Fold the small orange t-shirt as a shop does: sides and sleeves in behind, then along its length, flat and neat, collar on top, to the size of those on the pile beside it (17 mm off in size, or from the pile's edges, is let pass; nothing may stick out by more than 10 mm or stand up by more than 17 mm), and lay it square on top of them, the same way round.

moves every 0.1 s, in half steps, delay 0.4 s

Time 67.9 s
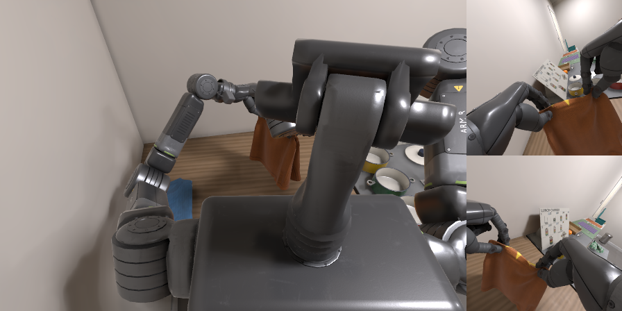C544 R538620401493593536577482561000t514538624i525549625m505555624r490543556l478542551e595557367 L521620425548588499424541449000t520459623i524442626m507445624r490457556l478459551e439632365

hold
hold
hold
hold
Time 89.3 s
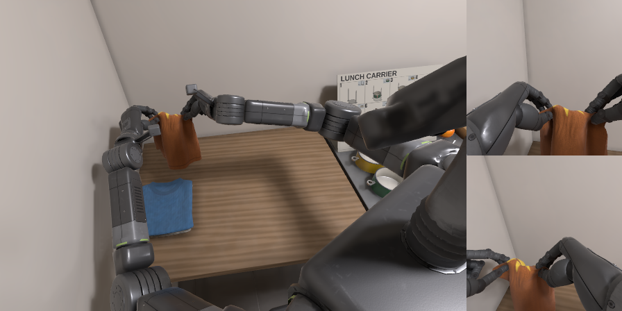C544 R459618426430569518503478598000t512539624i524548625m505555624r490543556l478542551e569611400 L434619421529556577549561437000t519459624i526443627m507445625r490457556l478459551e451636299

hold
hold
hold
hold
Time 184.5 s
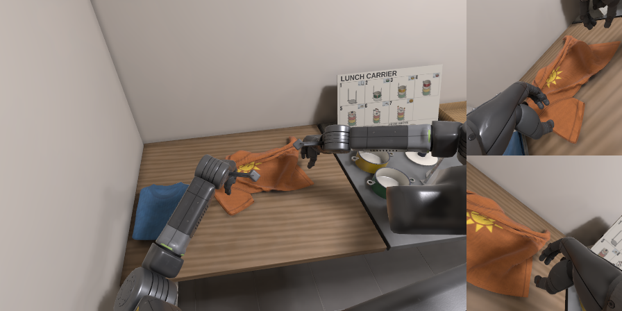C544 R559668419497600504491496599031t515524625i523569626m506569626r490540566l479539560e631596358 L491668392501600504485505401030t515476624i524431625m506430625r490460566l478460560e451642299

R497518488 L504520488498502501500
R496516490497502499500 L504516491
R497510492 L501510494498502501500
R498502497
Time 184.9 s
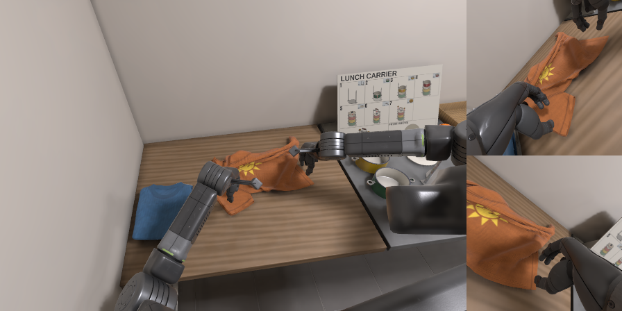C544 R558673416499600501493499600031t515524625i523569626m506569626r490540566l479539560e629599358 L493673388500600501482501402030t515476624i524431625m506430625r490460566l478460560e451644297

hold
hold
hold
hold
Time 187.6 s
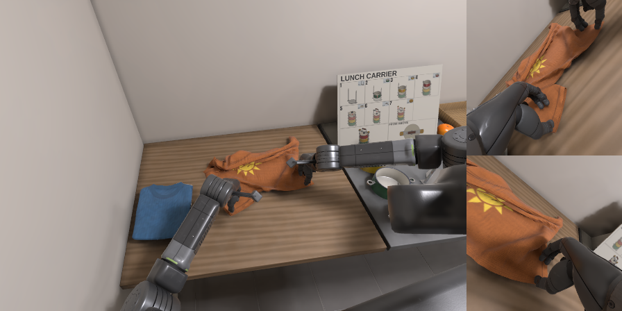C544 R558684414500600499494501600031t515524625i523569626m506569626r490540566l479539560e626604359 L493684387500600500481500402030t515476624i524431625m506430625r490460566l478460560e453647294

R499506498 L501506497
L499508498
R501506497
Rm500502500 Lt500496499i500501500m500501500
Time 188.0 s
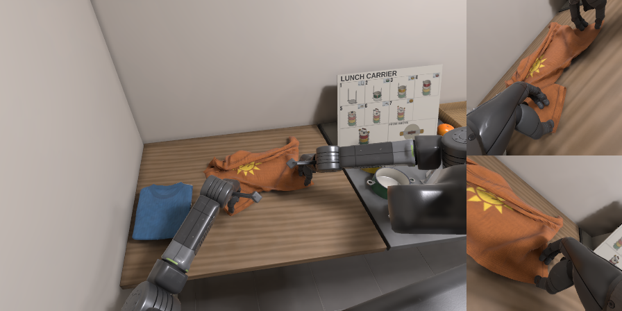C544 R558685414500600499494501600030t515524625i523569626m506569625r490540566l479539560e626604359 L493685387500600500481500402030t515476624i524431625m506430625r490460566l478460560e453647294

Rt500501499i501501500 Lt501491498i499503499m500504499r500500498l501500498
Lt501486497i499506499m500506498r500500497
R500506496m501502501 Ll501500497
R500506496 Lt500494499m500503500r500500497
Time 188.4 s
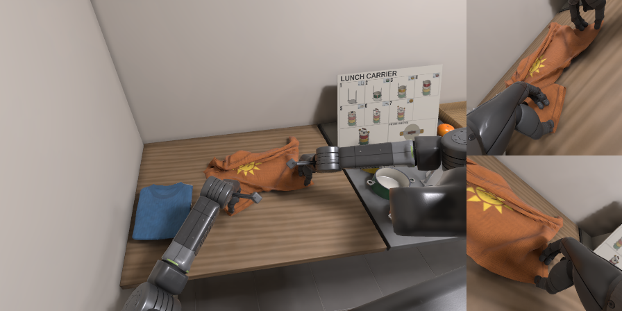C544 R558685414500600500494500600030t515524625i523569625m506568625r490540566l479539560e626605359 L493685387500600500481500402030t515476624i524431625m506431625r490460566l478460560e453647294

Ri500502500 Lt500501501r500500497l500500498
Lt500504502i501500501m500500501r500500497l500500498
Rt500499500m500502501 Lt500504502m500499501r500500497l500500498
Rt500504501i500497501m500496501 Lt501491497i500506499m500505499r500499498l500499498
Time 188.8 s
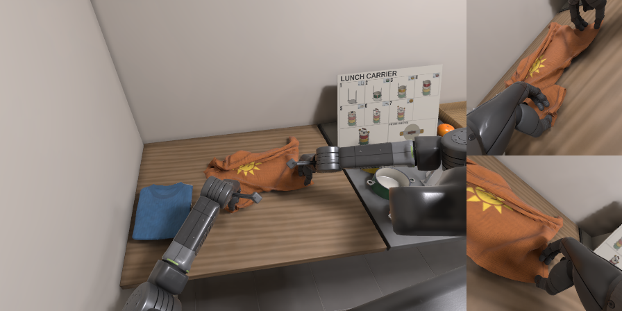C544 R558685415500600500494500600029t515525624i524568625m506569625r490540566l479539560e626605359 L493685387500600501481500402014t516465622i523435624m506436623r490460564l479460557e453648294

Lt502476490i498513496m499513495
Ri500496500m500496500 Lt504465481i497519493m499519492r500499499l500499499
Rt500506500i500494500m500495500 Lt504473485i498516494m499515493r500499498l500499498
Rt500506500i500494500m500495500 L498504497t504474485i498516494
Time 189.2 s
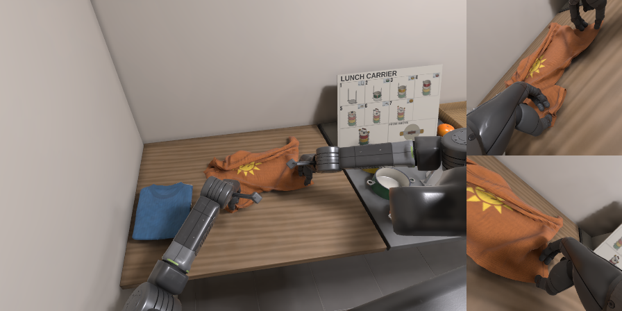C544 R558685415500600500494500600029t515525624i524569625m507569625r490540566l479539560e626605359 L493685387500600501481501402014t516465623i523437624m506436624r490460561l479460555e453648294

Rt500506499i500495500 Lt504473484i498517493m499513493
Rt500506500i500494500m500495500 L500506496i497519493m500508497r499499499l500500499
Rt500505500i500494500m500495500 Lt504476485
Rt500504500i500495500m500495500 Li495519492m501506498
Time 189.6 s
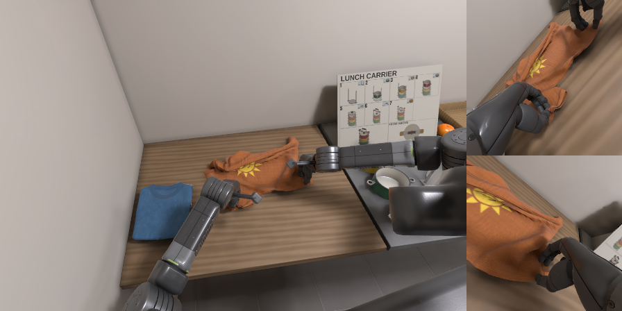C544 R558685415500600500494500600021t515528625i524565625m507564625r490540566l479539560e626605359 L493686387500600500481500402000t516455620i523442623m506445622r490459558l478459553e453648294

Rt500506499i500494499m500495500 Lt503476486i493519492m500508497r500499499
Rt500506499i500494499m500495500 Lm499507497
Rt500506500i500494500m500495500 Lt502477486
Rt500503500m500495500 L499502498500500500500t502489494i495509497m500504499
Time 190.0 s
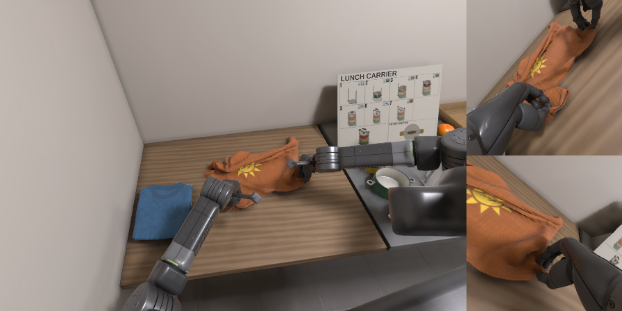C544 R558685415500600500494500600008t515535625i524558626m507558625r490540566l479539560e626605359 L493685387500600501481501402000t517449618i527444624m505453619r490458557l478458551e453648294

Rt500501499i499494499m499494500 Li495508497
R499498498500500500500t501514495i498493497m499495497r500500499l500500499 L499498498m500504499
Rt503532487i495486494m498488493r500500497l500500497 Lt503490493i495510495m500504498
Rt506546476i493480490m498482488 Lt504490493i497512494
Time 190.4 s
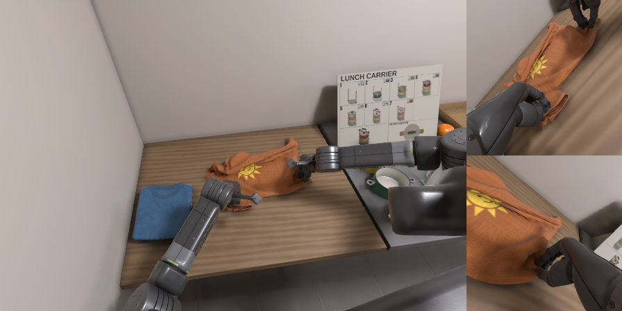C544 R558685415500600500494500600001t515537625i525553626m507553625r490540566l479539560e626605359 L493686387500600500481500402000t518434611i524455620m505459616r490457556l478459551e453648294

Rt507548472i493477488m498479486r500500497
Rr500500497l501500498
R501498497l501501498
Rr500500497l501501498
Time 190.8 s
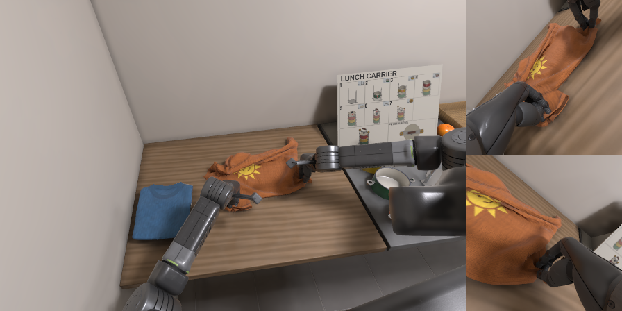C544 R558685415500600500494500600000t514536625i524550626m506551626r490540566l479539559e626605359 L493686387500600500481500402000t515434612i522454622m505461617r490457556l478459551e453648294

Rt507547472r500500497l500500498
Rl500500498 Lt503499499i498505497m500498501r500500501l500500501
Rr500501497l500500498 Lt501521509i501491502m501482506r500501504l500500503
Rl500501498 L501498497t500536512i502476504m501469508r500502508l500501505
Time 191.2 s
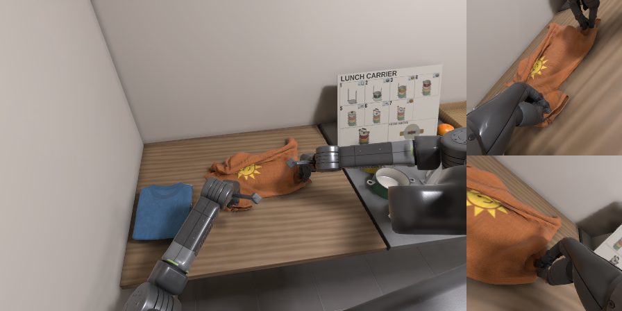C544 R558685415500600500494500600000t515538625i524551626m507552626r490540562l479540556e626605359 L493686387500600500481500402000t515434612i522455621m505461617r490457556l478459551e453648294

Lt500544513r500502507l501502507
Rr499501499l500501499 Li502473504m501471510
Rl500501499 Li501470504m501473511r500500502l501501503
Rr500501499 L499498498t499541512i501466504m501475508r500500502
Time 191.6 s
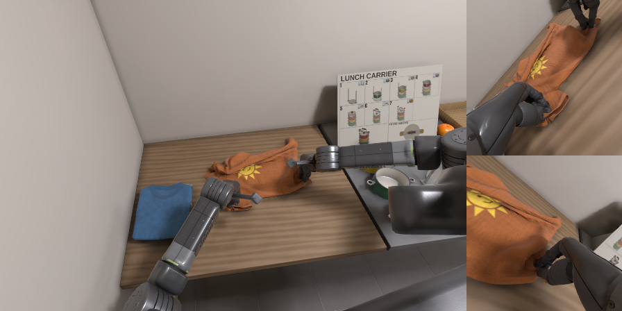C544 R558685415500600500494500600000t515538625i524551626m507552626r490541558l479540553e626605359 L493686387500600500481500402000t516434611i523452621m505460616r490458559l478459553e453648294

Rr500501499 Lt499524503i497477500m501484503
Lt499519501i497487499
Rr500501499 Lt500517501i498493500m501492501
Lt500509501i500494499m501495500
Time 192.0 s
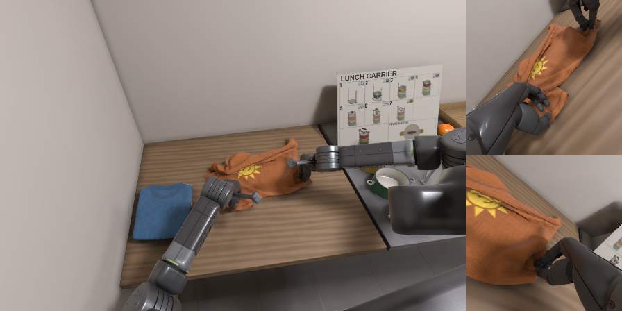C544 R558685415500600500494500600000t515538625i524551626m507552626r490542557l478542551e626605359 L494685387500600501481501402020t516466623i524428625m506434624r490460565l479461559e453648294

Lt501492500i501504501m500503499r500500499
Lt502476495i501513500m499512497r500500497l500500498
Lt504462486i500523498m499519494
Lt504464483i499522497m499518493r500500497l501500497
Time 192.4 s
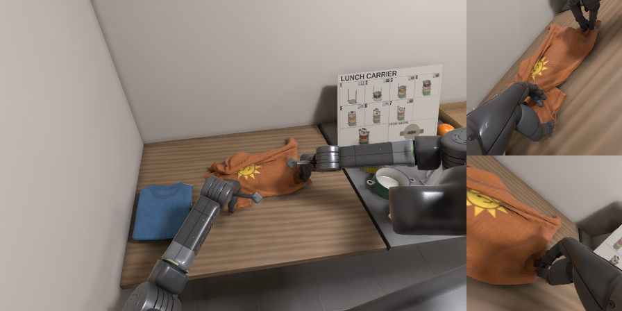C544 R558685415500600500494500600000t515538625i524551626m507552626r490543556l478542551e626605359 L494685387500600501481501402044t515478623i522413625m507425625r490460566l479461559e453648294

Lt502482492m500511497r500500497
Lt499500503i500504500m500504501l501499498
L498500497t498508507i501500501m500500502r500500497l500500498
L498498497t497512507i501498501m500499502l500500498
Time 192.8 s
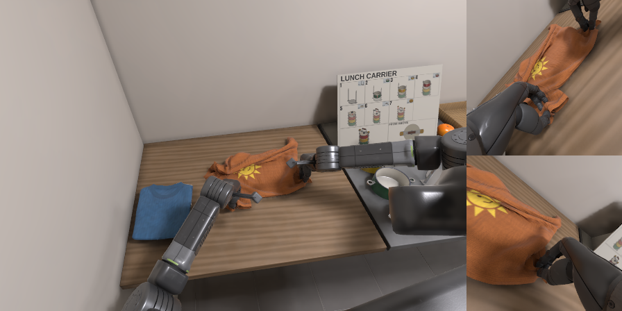C544 R558685415500600500494500600000t515538625i524551626m507552626r490543556l478542551e626605359 L494685387500600501481501402013t517458619i523423625m506435622r490460564l479461558e453648294

L498498497t497512507r500499497l500500498
L500496496t497509505m501499502r500499497l500499498
L501494497t498506503i500498501r500499498
L499492498r500499500l500499500
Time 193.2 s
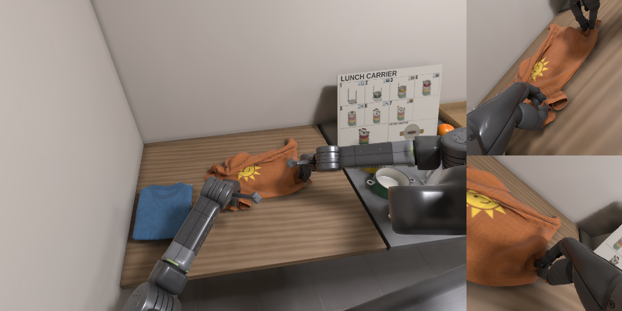C544 R558685415500600500494500600000t515538625i524551626m507552626r490543556l478542551e626605359 L493685387500600501481501402000t519447617i523432624m506441622r490460560l479460555e453648294

L499490498r500499502l500500501
L499488498502500499500t500502500r500500503l500500502
L499488498r500501503l501501503
L499486498503500501500r500501503
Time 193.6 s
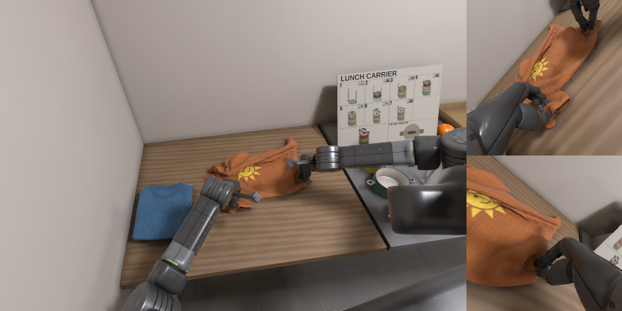C544 R558685415500600500494500600000t515538625i524551626m507552626r490543556l478542551e626605359 L493685387500600500481500402009t516459623i523430625m506440624r490459557l479460552e453648294

L501486497503500501500m500499500l500501502
L501484497504500500500t500512501i501504500m500494501r500500505l500501504
L501484497t500518501i501499500m500488501
L499488498t500517501i500497500m500488500r500500502l500500502
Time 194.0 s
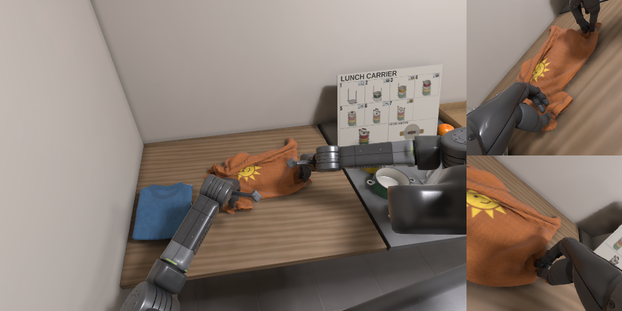C544 R558685415500600500494500600000t515538625i524551626m507552626r490543556l478542551e626605359 L493683387500600501481501402011t515461623i523429625m507440625r490459561l479460555e452647294

L499492498502500499500r500500501l500500501
hold
Li500499500
hold
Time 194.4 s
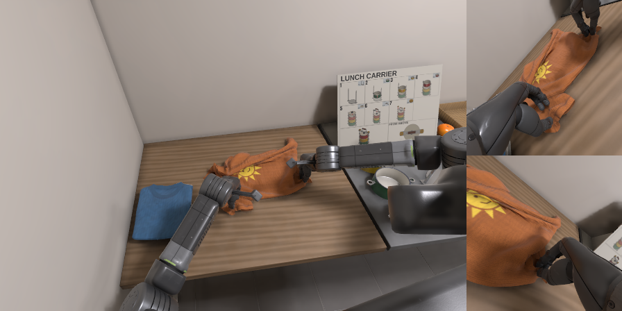C544 R558685415500600500494500600000t515538625i524551626m507552626r490543556l478542551e626605359 L493681387500600503481503402022t515470624i524431625m507434625r491459565l479461559e452647293

L499500498t500497500i500503500m500503500
L499502498t500491499r500500499l500500499
L499506498501498502500t500498500i501500500m500500501r499500500l501500500
L497510499503496501500t500495499i500502500m500502500
L497512499503494501500t500502500i500501500m500501500
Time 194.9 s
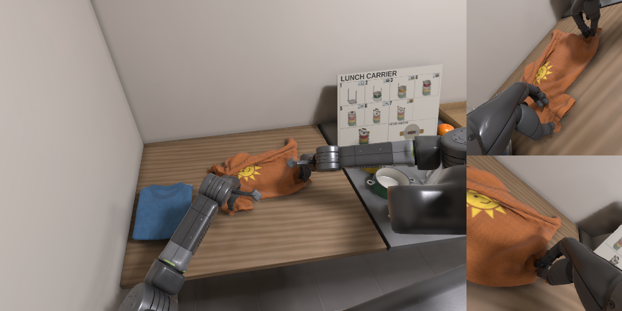C544 R558685415500600500494500600000t515538625i524551626m507552626r490543556l478542551e626605359 L493680387501600503481503402038t515480624i523427625m507426625r491459566l479461560e452647293

L496510498502494499500t500502500i500501500
L498510497502494499500
L499510498502494499500
L499506498
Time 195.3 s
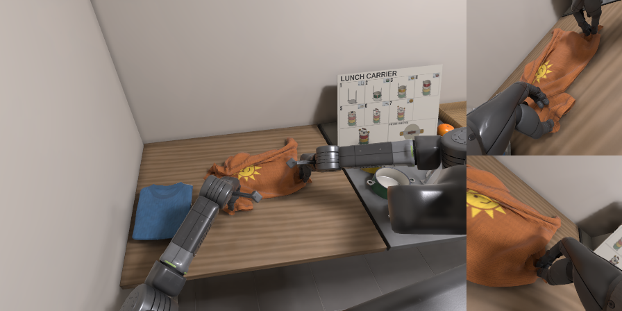C544 R558685415500600500494500600000t515538625i524551626m507552626r490543556l478542551e626605359 L493682387500600504482504402030t515474624i524430625m507429625r490460566l479461560e452648293

hold
hold
L499500498
L499502498
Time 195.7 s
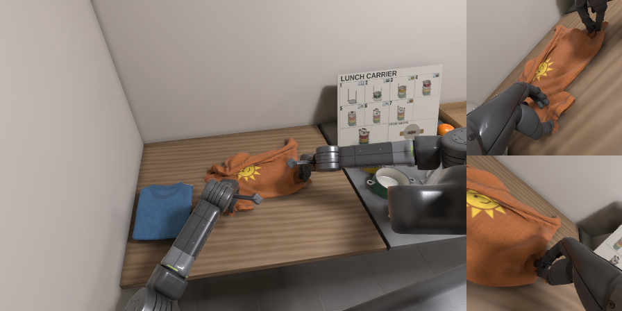C544 R558685415500600500494500600000t515538625i524551626m507552626r490543556l478542551e626605359 L493684387501600505486505401032t515476624i524430625m507429625r490460566l479461560e452649292

L499504498
L499504498
L502504499
L501504497
hold
